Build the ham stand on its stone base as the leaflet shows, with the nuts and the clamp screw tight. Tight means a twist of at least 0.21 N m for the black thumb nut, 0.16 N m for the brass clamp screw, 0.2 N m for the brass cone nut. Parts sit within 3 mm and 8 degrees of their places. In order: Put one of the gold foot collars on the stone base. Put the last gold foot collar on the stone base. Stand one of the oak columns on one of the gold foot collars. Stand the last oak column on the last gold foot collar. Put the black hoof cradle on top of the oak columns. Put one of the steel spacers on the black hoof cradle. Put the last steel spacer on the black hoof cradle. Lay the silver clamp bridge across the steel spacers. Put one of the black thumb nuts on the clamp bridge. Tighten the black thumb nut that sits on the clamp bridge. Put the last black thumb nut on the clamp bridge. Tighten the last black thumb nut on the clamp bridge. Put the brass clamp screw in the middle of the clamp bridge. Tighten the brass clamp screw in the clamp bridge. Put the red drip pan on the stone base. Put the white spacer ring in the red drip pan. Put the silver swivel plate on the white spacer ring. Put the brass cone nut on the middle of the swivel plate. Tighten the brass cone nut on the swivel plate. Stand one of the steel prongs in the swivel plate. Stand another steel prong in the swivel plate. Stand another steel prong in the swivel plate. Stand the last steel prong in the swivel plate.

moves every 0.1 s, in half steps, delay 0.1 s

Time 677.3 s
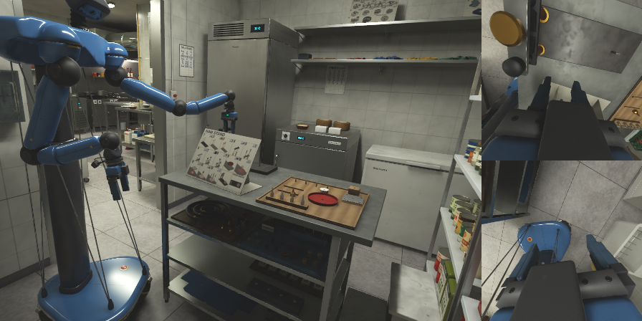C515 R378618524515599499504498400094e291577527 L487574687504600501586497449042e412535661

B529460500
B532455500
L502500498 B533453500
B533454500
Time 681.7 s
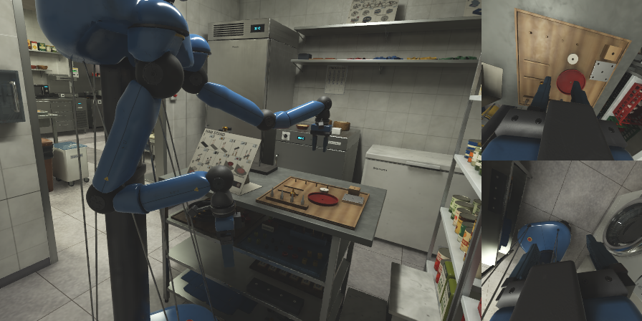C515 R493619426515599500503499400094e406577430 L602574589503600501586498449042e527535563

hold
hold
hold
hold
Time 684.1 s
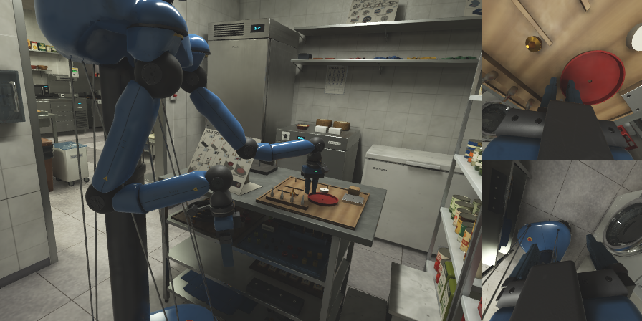C515 R493619426515599499503499400094e406577430 L587619555500600500599500513022e508565544

hold
hold
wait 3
L498514500502500500500
L498528502
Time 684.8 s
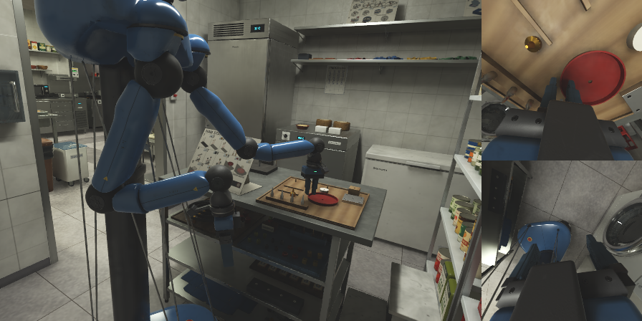C515 R493619426515599499503499400094e406577430 L587619555500600500599500513022e508565544

L498534500
L500528500
L500516500
hold
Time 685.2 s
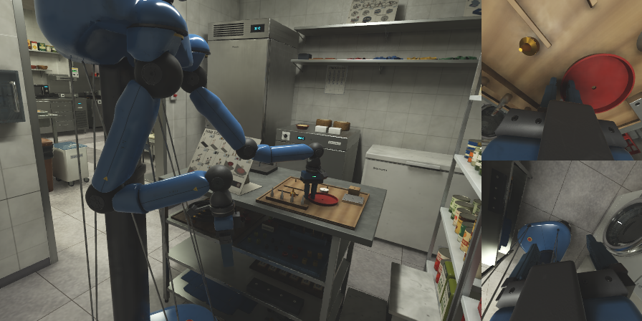C515 R493619426515599499503499400094e406577430 L586626555500600500599500513022e508565544

hold
L498500500500500500478
hold
hold
hold
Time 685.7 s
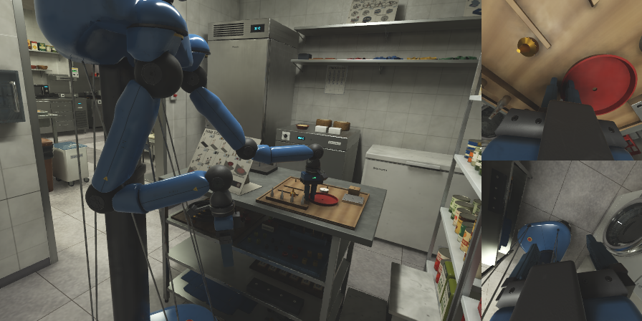C515 R493619426515599499503499400094e406577430 L586627555500600500599500513012e507565544

hold
hold
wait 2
L502472502
L506444508500498498500
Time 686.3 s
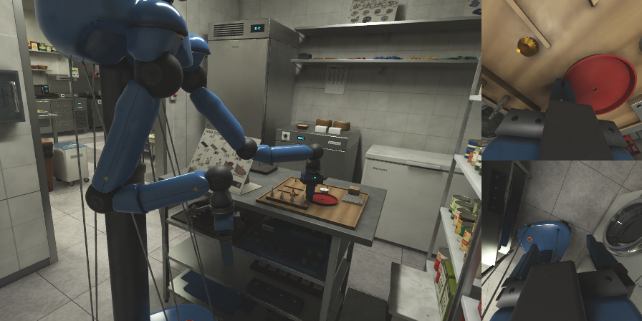C515 R493619426515599499503499400094e406577430 L586626555499600500599500513004e507565544

L518424524500494494500
L523416538500492492500
L529410545502490492500
L531412545502488492500
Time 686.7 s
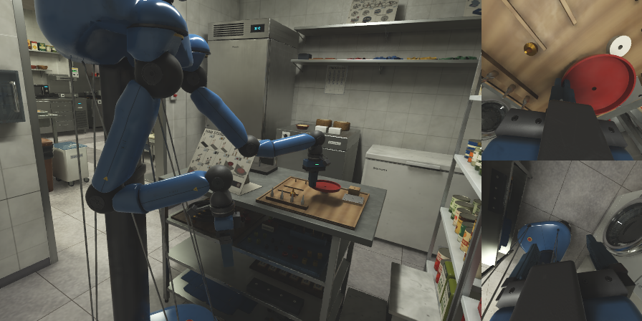C515 R493619426515599499503499400094e406577430 L590609561504600501598496517004e510563546

L531412545502490492500
L531410545502490490500
L531410547502490490500
L529412545502490492500
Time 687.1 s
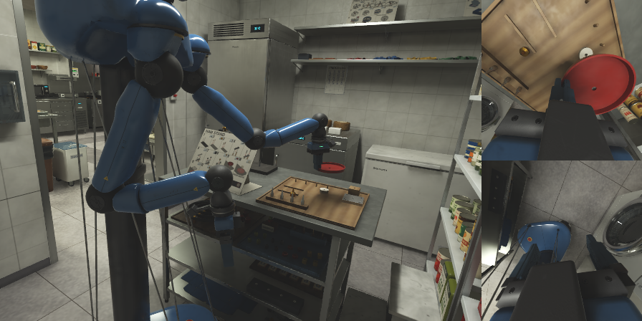C515 R493619426515599499503499400094e406577430 L598590571510600503596490526004e516555551

L529412547502488492500
L529412545502488490500
L529412547502490490500
L527412545502490492500
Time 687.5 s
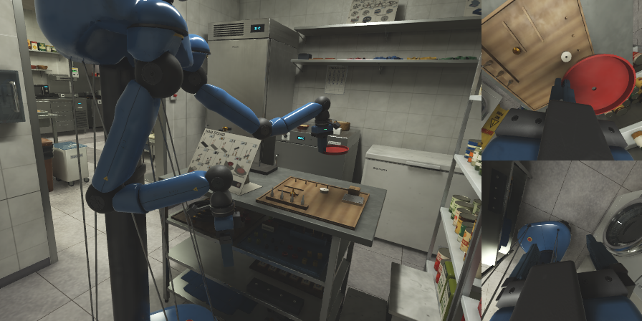C515 R493619426515599499503499400094e406577430 L604571581515599505593484534004e523545557

L525412544502490492500
L525416542502490492500
L521430534502492494500
L516448524502494494500
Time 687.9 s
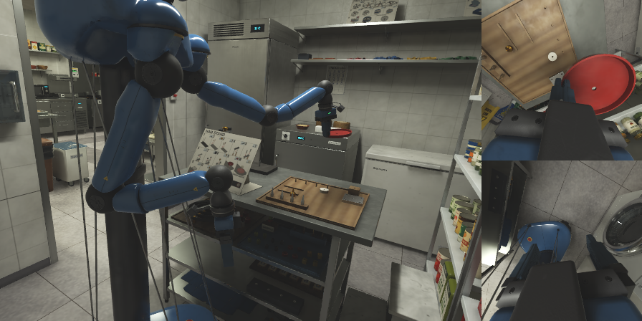C515 R493619426515599499503499400094e406577430 L610553591519598507589480540004e529531563

L508472514
hold
hold
hold
hold
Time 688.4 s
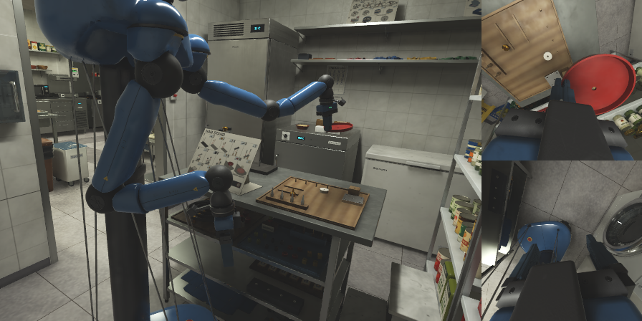C515 R493619426515599499503499400094e406577430 L611548593521598508588478542004e531525565

B497501499
B493503498
B488505496
B484507494
B479509492
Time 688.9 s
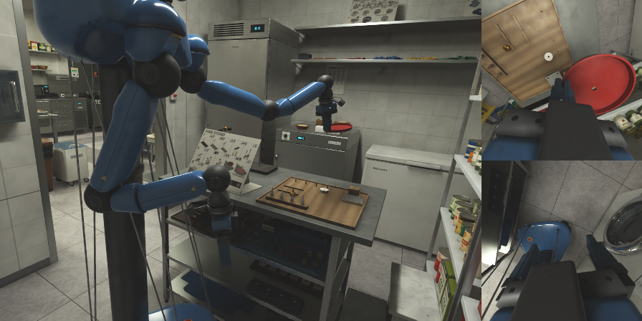C515 R490619427514599499503499400094e403577431 L610549593520598508588478541004e529525565

B474511490
B469513489
B466515488
B462517486
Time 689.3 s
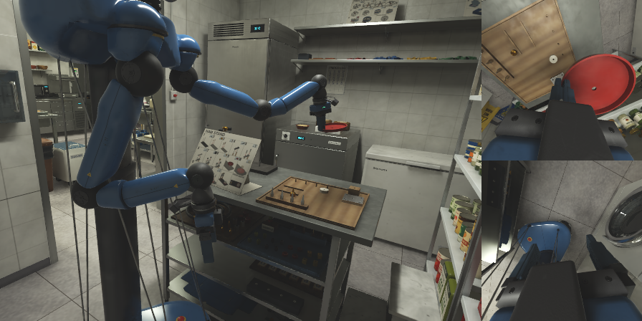C515 R477619430515599499500499400094e391577437 L602548593521598507590478539004e520525567

B459518484
B455520483
B452521483
B449522482
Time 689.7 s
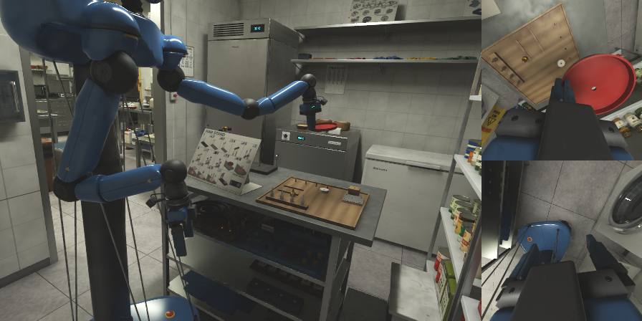C515 R457619437515599498495499400094e371577448 L589548594521598506591478534004e506525572

B447524480
B445525479
B443525479
B441526479
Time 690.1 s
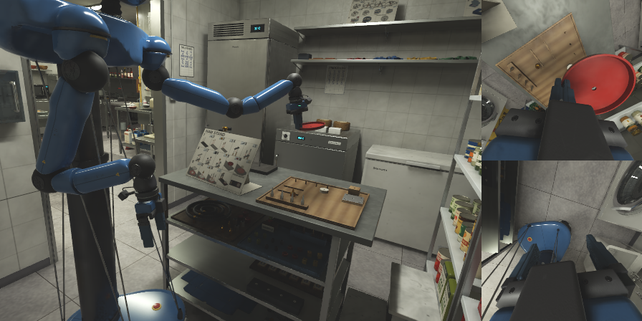C515 R431619447514599497489499401094e346577463 L573548595522598505593478529004e489525578

B441527478
B441526478
B441526478
B441527478
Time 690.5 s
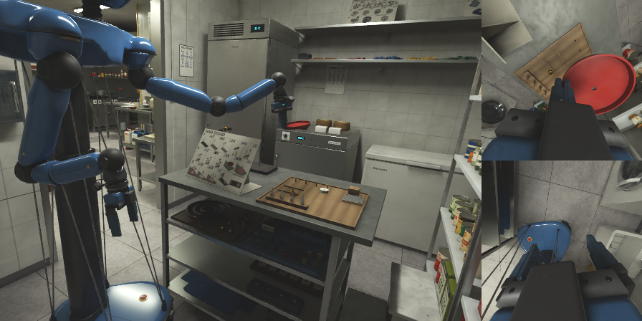C515 R403618460514599496483499402094e319577481 L554548599522598503595478523004e470525587

B441526478
B442525479
B444525479
B446525480
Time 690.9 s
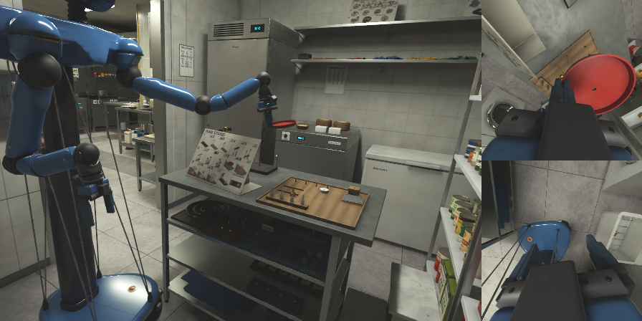C515 R376619475514599495476499403094e294577501 L536548603522598502596478516004e451525597

B447523481
B450522482
B453521482
B457519483
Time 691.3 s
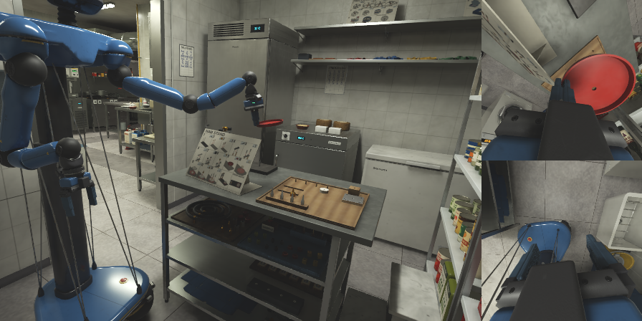C515 R353619489514599495470499405094e273577521 L520548608522598501597478510004e435525607

B460517485
B463516487
B467514488
B472512490
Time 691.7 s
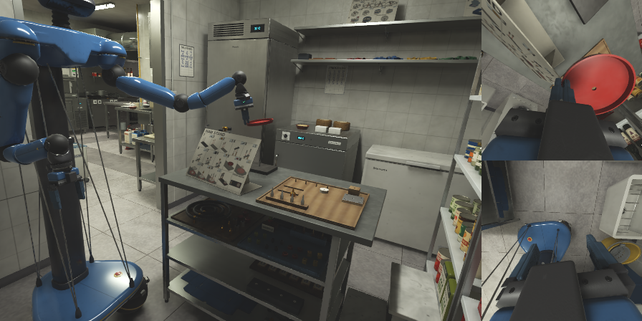C515 R336618502514599494466499406094e257577537 L508548612522597500597478506004e423525615

B476510491
B480509493
B485507494
B490504496
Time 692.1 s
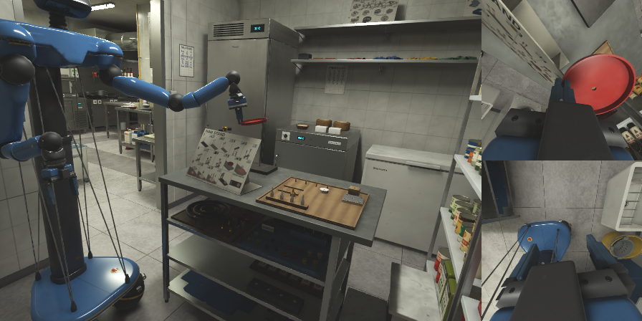C515 R326618510513599493463499407094e248577547 L501548615522597499597478503004e416525621

B495502498
B498502499
B499506498
B499512496
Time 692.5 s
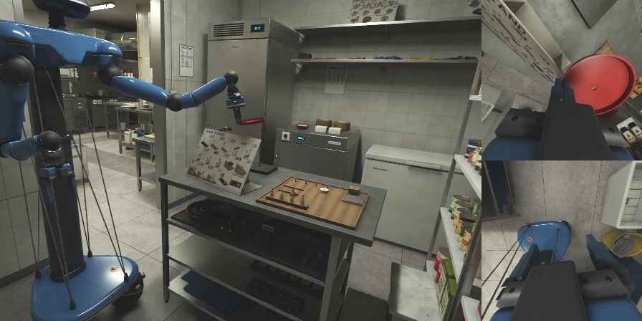C515 R323618512513599493462499407094e245577550 L499548616522597499597478502004e414525622

B498519494
B497525491
B496531489
B495536488
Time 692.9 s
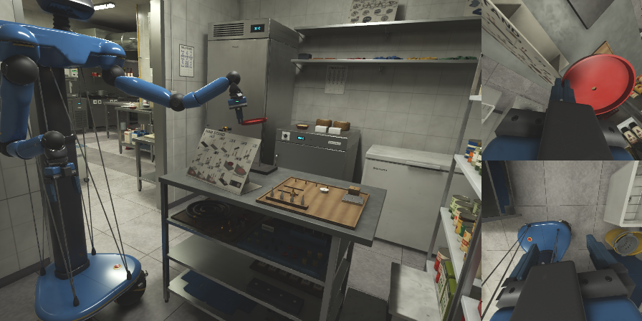C515 R324619518513599494461499408094e247577558 L503548618522598499598478500004e418525627

B495540486
B495544484
B495547483
B494550482
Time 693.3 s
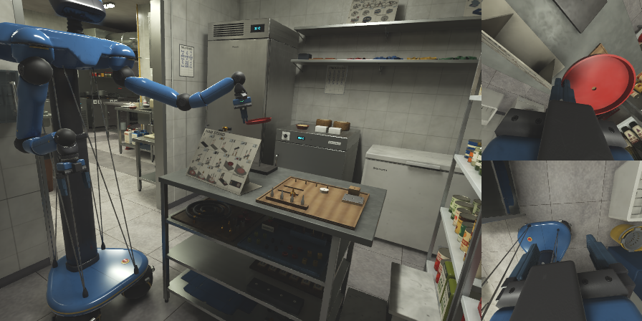C515 R327619533513599493457499410094e252577576 L510548626522597498597478496004e425525638

B494552481
B494554481
B494554482
B494553482
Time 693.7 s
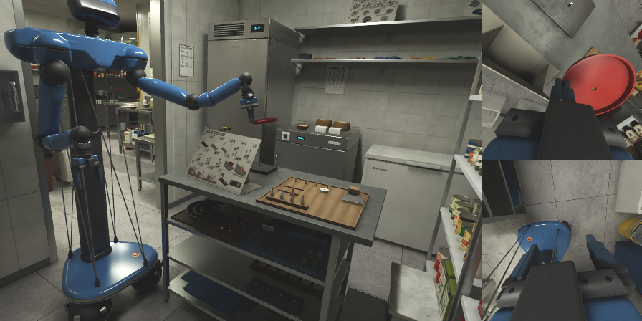C515 R332619552512599492452499412094e259577600 L519548635522598496597478491004e436525651

B494551482
B494548482
B494546483
B495542485
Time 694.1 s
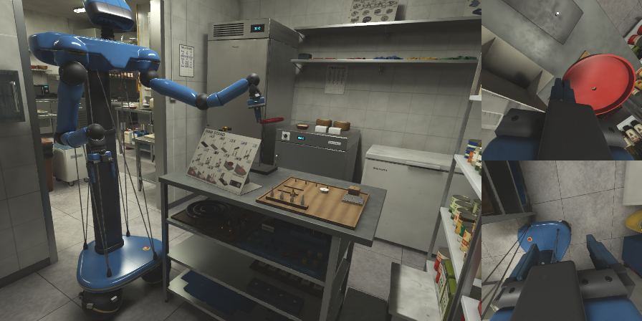C515 R338618572512599491447499415094e268577623 L530548644521598495596478485004e447525665

B496538487
B496533488
B496528490
B497522492
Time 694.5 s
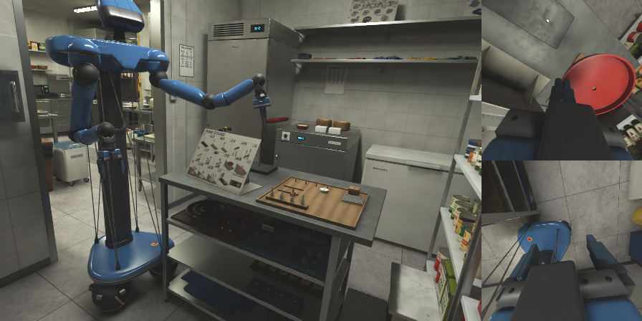C515 R343618586511599491443499418094e275577640 L538548650521598494596478481004e456525674

B498515495
B499508497
hold
hold
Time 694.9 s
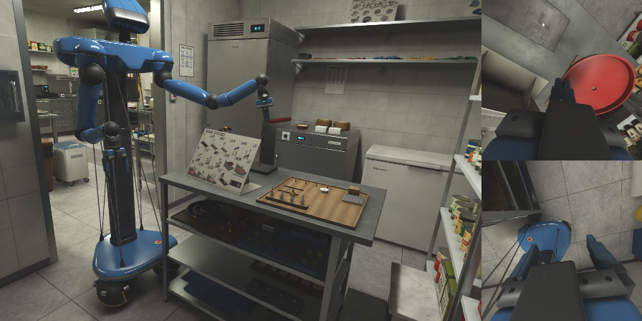C515 R345618592511599490442499419094e278577647 L541549652521598493595478480004e460525678

hold
hold
hold
hold
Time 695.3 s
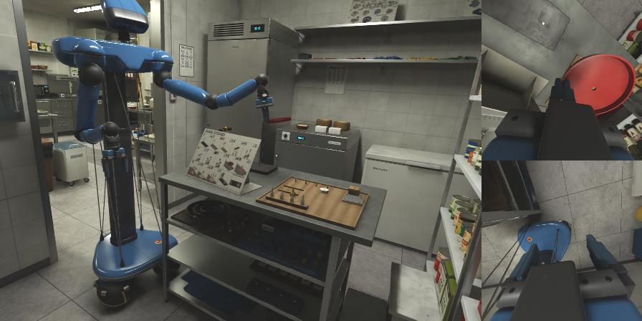C515 R345619591511599491442499419094e278577647 L541548651521598494595478479004e460525678

hold
hold
hold
hold
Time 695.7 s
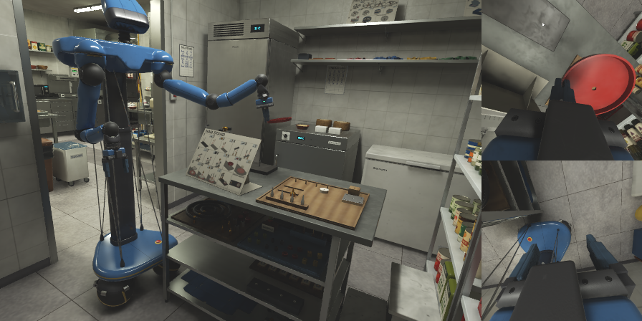C515 R345619591511599491442499419094e278577647 L541548652521598494595478480004e460525678

hold
L496520518500496502500
L489544536500492504500
L487566550502490506500
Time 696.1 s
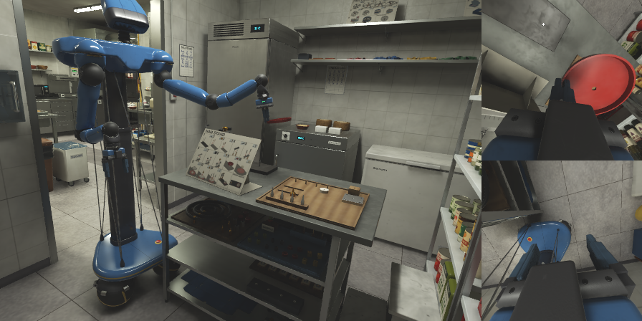C515 R345619591511599491442499419094e278577647 L541550653521598494596479481004e459526678

L485576558502488508500
L483582562502486508500
L483580562502486508500
L483580562502486508500
